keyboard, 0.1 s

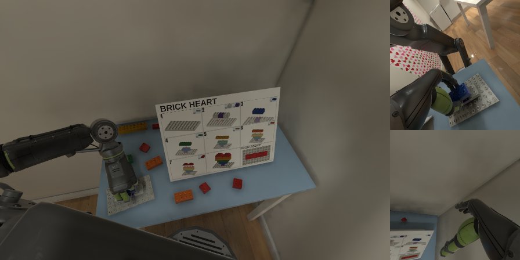R 249 102 442, 0 100 -1, 25 1 97, 96, tips 15 -12 123, 21 106 124, 4 106 125, -13 107 122, -28 104 102. L -233 592 189, 0 100 1, -35 0 94, 27, tips 15 -25 124, 24 -67 125, 7 -67 125, -10 -42 56, -22 -41 51. Base. Camera 652, 0 80 60, 100 0 0

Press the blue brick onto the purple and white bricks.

L> x15
